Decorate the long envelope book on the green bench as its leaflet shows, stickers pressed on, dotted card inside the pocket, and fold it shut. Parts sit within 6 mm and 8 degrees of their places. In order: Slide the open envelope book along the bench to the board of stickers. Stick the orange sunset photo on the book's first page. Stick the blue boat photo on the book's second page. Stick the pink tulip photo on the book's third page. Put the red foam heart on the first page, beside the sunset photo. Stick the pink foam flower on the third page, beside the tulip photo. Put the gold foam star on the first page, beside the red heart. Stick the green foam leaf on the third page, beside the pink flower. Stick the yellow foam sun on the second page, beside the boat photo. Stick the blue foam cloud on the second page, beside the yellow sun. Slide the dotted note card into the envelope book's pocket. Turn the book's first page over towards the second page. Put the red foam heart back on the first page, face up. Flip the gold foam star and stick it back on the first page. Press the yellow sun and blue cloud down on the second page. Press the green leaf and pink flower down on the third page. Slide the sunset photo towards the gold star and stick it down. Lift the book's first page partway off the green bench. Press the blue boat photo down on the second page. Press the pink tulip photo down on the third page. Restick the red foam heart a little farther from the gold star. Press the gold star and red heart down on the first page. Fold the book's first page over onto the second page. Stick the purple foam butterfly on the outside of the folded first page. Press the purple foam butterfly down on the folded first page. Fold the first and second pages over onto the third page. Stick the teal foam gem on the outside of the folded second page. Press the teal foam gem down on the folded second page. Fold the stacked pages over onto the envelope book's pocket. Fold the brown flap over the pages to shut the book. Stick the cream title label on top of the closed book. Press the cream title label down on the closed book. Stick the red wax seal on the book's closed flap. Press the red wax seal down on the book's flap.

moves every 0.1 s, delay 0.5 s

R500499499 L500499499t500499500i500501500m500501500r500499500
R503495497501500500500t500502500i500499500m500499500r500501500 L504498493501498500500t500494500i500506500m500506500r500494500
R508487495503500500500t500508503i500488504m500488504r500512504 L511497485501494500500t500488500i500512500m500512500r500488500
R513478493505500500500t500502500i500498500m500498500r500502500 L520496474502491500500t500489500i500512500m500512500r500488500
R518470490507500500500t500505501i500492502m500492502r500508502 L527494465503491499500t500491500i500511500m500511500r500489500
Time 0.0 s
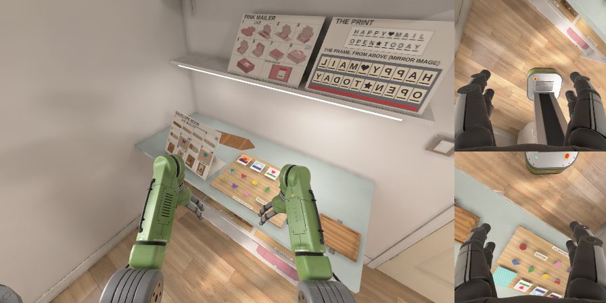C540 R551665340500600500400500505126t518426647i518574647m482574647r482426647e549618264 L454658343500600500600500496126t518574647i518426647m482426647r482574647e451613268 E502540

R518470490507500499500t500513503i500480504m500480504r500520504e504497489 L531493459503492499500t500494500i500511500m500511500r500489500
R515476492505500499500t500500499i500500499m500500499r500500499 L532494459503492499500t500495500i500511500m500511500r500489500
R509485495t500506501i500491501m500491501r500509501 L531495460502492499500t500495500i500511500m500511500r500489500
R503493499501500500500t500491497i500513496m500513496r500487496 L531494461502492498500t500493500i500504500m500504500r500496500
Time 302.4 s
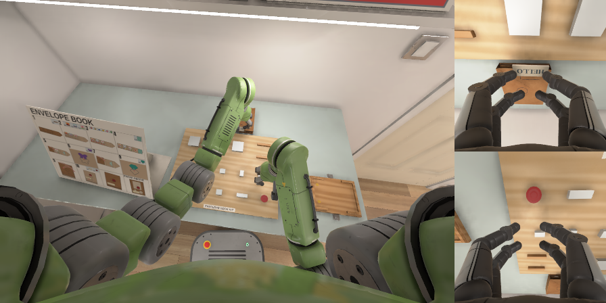C560 R537653306504599514401502514032t518476647i518524647m482524647r482476646e551624232 L511653378504596528401500515041t518527647i518470647m482483644r482517644e475617293 E500560

Li500506499
hold
hold
L498504499
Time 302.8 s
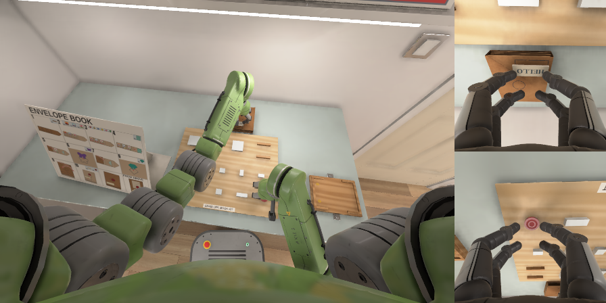C560 R535659297502598519401500514032t518476647i518524647m482524647r482476646e557626217 L511655384504596529401499515041t518527647i518470647m482483644r482517644e475612299 E500560

L497508499
L497508498
L498507499
L499506499
L499505499
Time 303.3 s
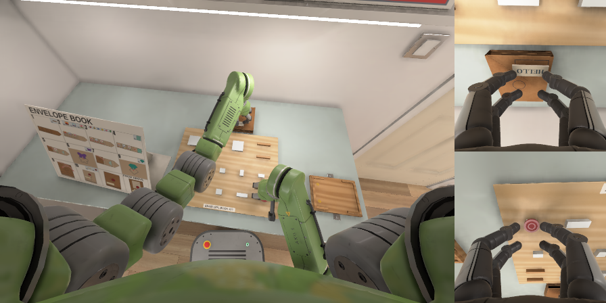C560 R535660297502598519401500514032t518476647i518524647m482524647r482476646e557626217 L511655384504596529401500515041t518527647i518469647m482479646r482521646e475613298 E500560

L499505499
L499505499500499500500t500494498i500508498m500501499r500499499
Li500509498m500502499r500498499
Lt500493498i500510498m500503499r500497499
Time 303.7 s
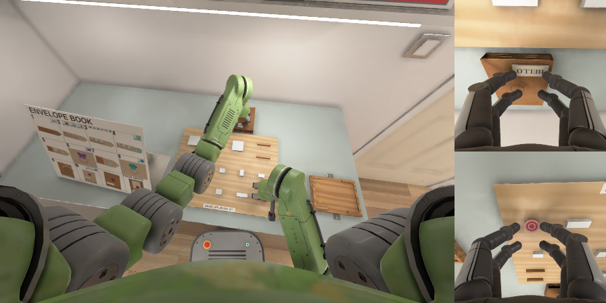C560 R535660297502598519401500514032t518476647i518524647m482524647r482476646e557626217 L510658384504596529401500515041t518527647i518469647m482479646r482522646e475614298 E500560

Lt500492498i500511498m500503499r500497499
Li500512498m500503499r500497499
hold
hold
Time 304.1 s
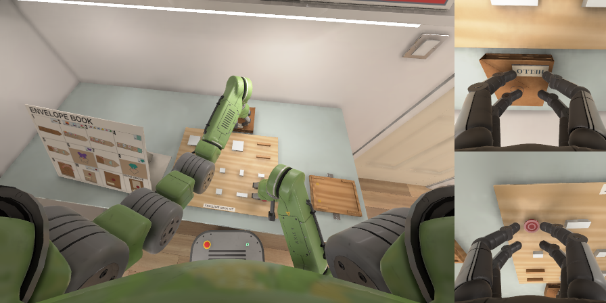C560 R535660297502598519401500514032t518476647i518524647m482524647r482476646e557626218 L510658385504595529401500515042t518527647i518469647m482479646r482521646e475614298 E500560

L499503499t500493498i500511498m500499500r500501500
L499502499t500498499i500506499m500494501r500506501
L499501499t500503500i500501500m500488502r500512502
L499499499t500505500i500499500m500487502r500513502
L499496499t500505501i500498501m500490502
L497492499t501505501r500505501
L490491499501499503500t500502500i500499500
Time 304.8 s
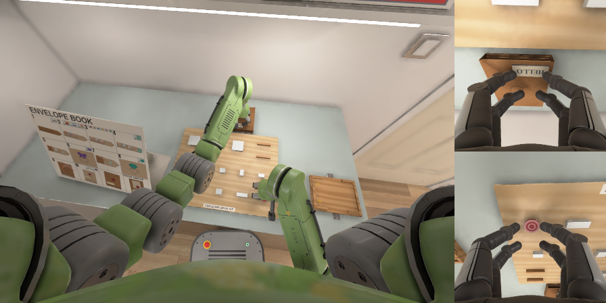C560 R535660297502598519401500514032t518476647i518524647m482524647r482476646e557626217 L510658384504596529401500514042t518527646i518469646m482482644r482518644e475614298 E500560

L483493500501499506500t501500500
L482498500501498506500t500499500
L485503501501498505500
L491508500
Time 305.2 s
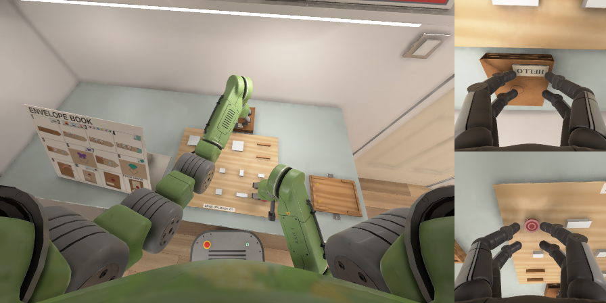C560 R535660297502598519401500514032t518476647i518524647m482524647r482476646e557626217 L510658384504596529401500514047t518532647i518468647m482469646r482531646e475614298 E500560

L497508499
L499506499
L499505499500500501500
hold
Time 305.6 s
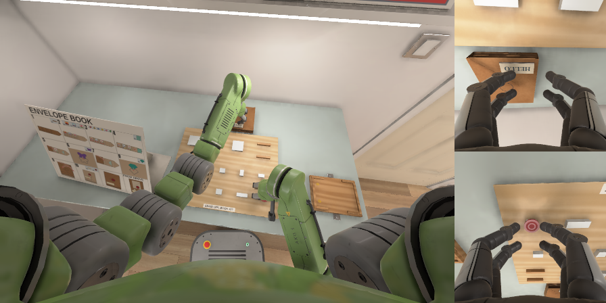C560 R535660297502598519401500514032t518476647i518524647m482524647r482476646e557626217 L503656385496595531401492512048t519532647i518468647m482468647r482532647e474614297 E500560

Li500499502
hold
Li500498502
R499500500t500503500i500497500m500497500r500502500
